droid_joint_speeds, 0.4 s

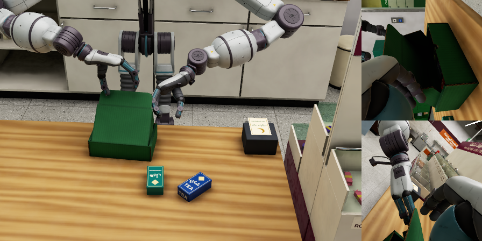R joints 65 55 -64 119 96 -42 -45, 553 -44 222, 18 33 -93, 1 94 33, 92, tips 21 2 153, 30 114 154, 6 114 155. L joints 44 62 -69 128 -17 -30 11, 577 137 127, 85 6 -52, -15 98 -13, 51, tips 21 -23 153, 29 -94 155, 6 -95 155. Torso joints 539. Base. Camera 2080 186 1152, -82 0 -58, -2 100 2

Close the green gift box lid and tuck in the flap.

[0.00, 0.00, -0.01, 0.00, -0.01, 0.00, 0.01, 0.22, 0.000, 0.000, 0.000, 0.000, 0.000, 0.000, 0.000, 0.000, 0.000, 0.69, 0.05, -0.30, -0.25, 1.76, 0.12, -0.92, 0.28, 0.000, 0.034, 0.000, 0.000, -0.035, 0.000, 0.001, -0.046, -0.002, 0.002, 0.000, 0.000, 0.000]
